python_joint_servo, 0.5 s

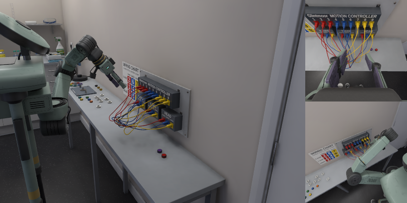R joints -76 114 29 126 68 105 109, 547 7 350, 61 6 -79, 9 -100 0, 52. Torso joints 597. Base. Camera 212 -1123 678, 39 86 -34, 91 -41 1
arm.servo_j([-1.330, 1.995, 0.504, 2.207, 1.184, 1.828, 1.904])
arm.gripper.move(0.052)
torso.move(0.597)
base.move(0.000, 0.000, 0.000)

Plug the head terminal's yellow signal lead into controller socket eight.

arm.gripper.move(0.118)
